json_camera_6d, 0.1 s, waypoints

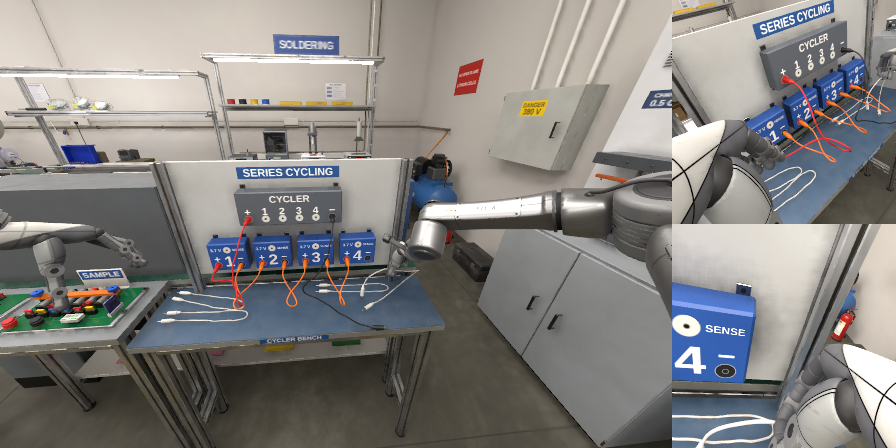R 177 151 731, -31 79 52, 35 -42 84, 0, tips 19 44 122, 20 55 123, 7 49 67, -11 47 60. L -435 105 421, 33 89 33, -26 42 -87, 104, tips 9 10 133, 25 -112 135, 6 -113 135, -11 -113 131. Base. Camera 1339, 0 -90 -44
{"right": {"position": [0.177, 0.151, 0.731], "rotation": [-0.885, -0.440, 0.150, 0.350, -0.417, 0.839], "gripper": 0.000, "thumb": [0.019, 0.044, 0.122], "index": [0.020, 0.055, 0.123], "middle": [0.007, 0.049, 0.067], "ring": [-0.011, 0.047, 0.060]}, "left": {"position": [-0.435, 0.105, 0.421], "rotation": [0.907, -0.199, -0.371, -0.264, 0.418, -0.869], "gripper": 0.104, "thumb": [0.009, 0.010, 0.133], "index": [0.025, -0.112, 0.135], "middle": [0.006, -0.113, 0.135], "ring": [-0.011, -0.113, 0.131]}, "base": [0.000, 0.000, 0.000]}

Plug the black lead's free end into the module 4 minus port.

{"right": {"position": [0.202, 0.167, 0.739], "rotation": [-0.896, -0.418, 0.148, 0.334, -0.418, 0.845], "gripper": 0.000, "thumb": [0.020, 0.056, 0.118], "index": [0.021, 0.046, 0.118], "middle": [0.007, 0.048, 0.068], "ring": [-0.011, 0.047, 0.060]}, "left": {"position": [-0.435, 0.105, 0.421], "rotation": [0.909, -0.195, -0.369, -0.263, 0.419, -0.869], "gripper": 0.104, "thumb": [0.009, 0.010, 0.133], "index": [0.025, -0.112, 0.135], "middle": [0.006, -0.113, 0.135], "ring": [-0.011, -0.113, 0.131]}, "base": [0.000, 0.000, 0.001]}
